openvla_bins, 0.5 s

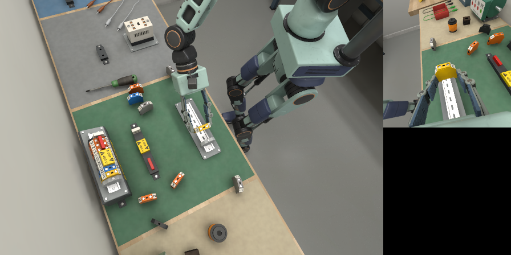R 27 -17 766, 21 85 49, -90 36 -24, 55. Base. Camera 803, 9 -39 -92

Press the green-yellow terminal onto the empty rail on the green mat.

138 140 158 75 149 111 79 128 128 128
